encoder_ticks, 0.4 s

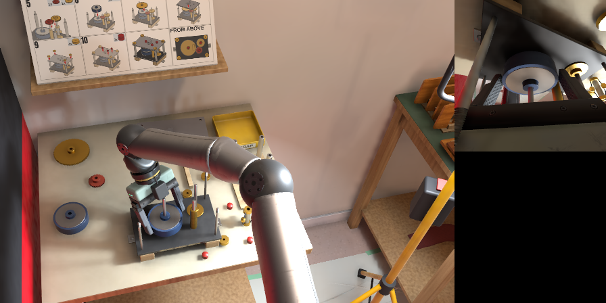R joints 8 62 50 71 -41 93 13, 568 154 68, -38 -22 -90, 50 -87 0, 92. Torso joints 532. Base. Camera -130 236 1100, 63 -21 -74, -25 -97 6
2134,2752,2623,2855,1579,3110,2199,92,532,0,0,2048

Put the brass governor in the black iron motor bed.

2139,2741,2640,2847,1580,3135,2200,92,533,0,0,2048
